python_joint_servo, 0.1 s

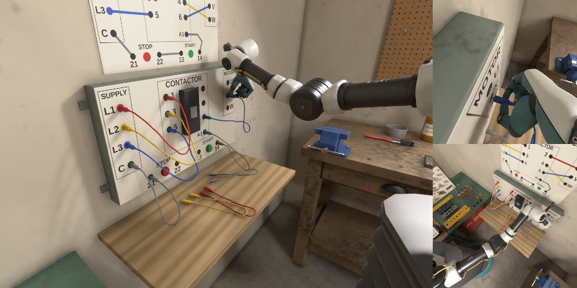R joints 62 39 47 -4 -91 95, 532 -678 321, 49 1 -87, -43 -86 -26, 2, tips 17 35 106, 19 58 108, 7 45 62, -10 42 56, -22 42 51. Torso joints 448. Base. Camera 353 302 549, 23 -88 -41, -97 -24 -2
arm.servo_j([1.084, 0.677, 0.826, -0.075, -1.583, 1.666])
arm.gripper.move(0.002)
arm.move_thumb(0.017, 0.035, 0.106)
arm.move_index(0.019, 0.058, 0.108)
arm.move_middle(0.007, 0.045, 0.062)
arm.move_ring(-0.010, 0.042, 0.056)
arm.move_little(-0.022, 0.042, 0.051)
torso.move(0.448)
base.move(0.000, 0.000, 0.000)

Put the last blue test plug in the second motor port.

arm.servo_j([1.033, 0.692, 0.900, -0.042, -1.618, 1.677])
arm.gripper.move(0.007)
arm.move_thumb(0.017, 0.031, 0.107)
arm.move_index(0.019, 0.060, 0.108)
arm.move_middle(0.007, 0.044, 0.063)
arm.move_ring(-0.010, 0.043, 0.056)
